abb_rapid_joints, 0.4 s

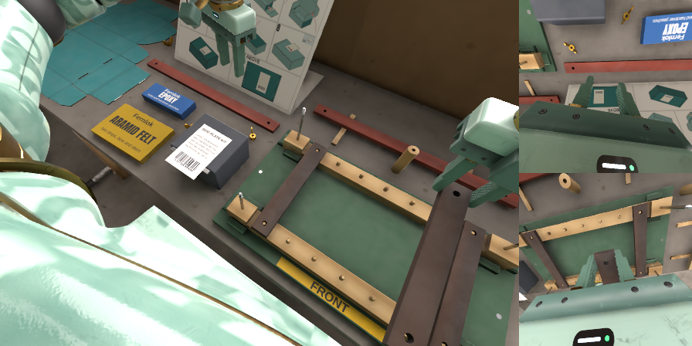R joints 92 29 -70 114 140 -136 -46, 431 -97 991, 1 1 -100, 1 -100 -1, 33. L joints 89 61 -71 99 129 -124 65, 503 358 958, -1 1 -100, 26 97 1, 42. Torso joints 267. Base. Head 35 59. Camera 151 38 1286, 42 30 -86, 57 -82 0
T_ROB_R: MoveAbsJ [92.4,28.9,-70.4,113.9,140.3,-135.9,-45.9], vmax, fine, tool0;
T_ROB_R: g_MoveTo 33.2;
T_ROB_L: MoveAbsJ [89.3,61.4,-71.3,98.9,129.4,-124.5,64.7], vmax, fine, tool0;
T_ROB_L: g_MoveTo 42.1;
Set_torso [267.2];
Set_base [0.0,0.0,0.0];
Set_head [35.1,58.9];

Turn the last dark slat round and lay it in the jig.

T_ROB_R: MoveAbsJ [92.1,27.3,-70.7,112.3,139.6,-135.9,-46.0], vmax, fine, tool0;
T_ROB_R: g_MoveTo 23.9;
T_ROB_L: MoveAbsJ [89.2,61.4,-71.2,98.8,129.4,-124.4,64.5], vmax, fine, tool0;
Set_base [0.1,0.2,0.0];
Set_head [34.9,58.9];
